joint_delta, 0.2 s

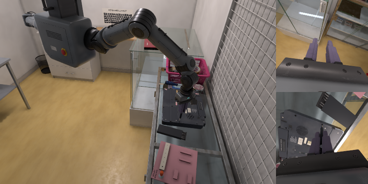R joints 23 126 -82 94 -34 30 21, 92 -752 1085, 0 0 -100, -82 57 0, 9. L joints 60 83 -64 123 -43 9 -105, 477 259 1164, 43 -61 -67, -82 -57 0, 26. Torso joints 545. Base. Camera -663 -917 1758, 68 42 -60, 53 -84 2

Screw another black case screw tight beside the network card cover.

R437508505508567514267492 B500500500
